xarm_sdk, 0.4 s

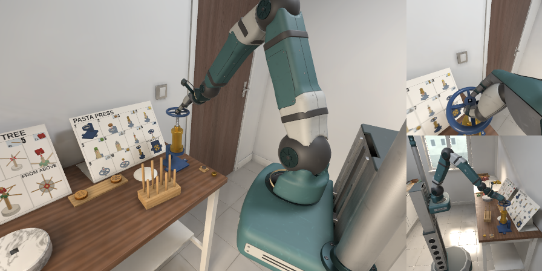R 601 -275 1173, 63 21 -75, 32 -95 0, 13, tips 14 27 124, 15 65 125, 7 45 63. Base. Camera 78 519 1528, 39 -80 -45, -88 -47 8
arm.set_servo_cartesian([601.1, -274.7, 1173.4, 179.7, -41.5, 18.6])
arm.set_gripper_position(111)
arm.move_thumb(14.5, 27.3, 123.9)
arm.move_index(15.0, 64.6, 125.0)
arm.move_middle(7.0, 45.1, 62.8)
base.move(0.0, 0.0, 0.0)

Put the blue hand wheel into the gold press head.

arm.set_servo_cartesian([600.8, -275.0, 1169.9, 179.7, -41.5, 18.6])
arm.set_gripper_position(0)
arm.move_thumb(16.3, 42.7, 120.0)
arm.move_index(16.9, 50.2, 120.5)
arm.move_middle(6.9, 45.1, 62.7)
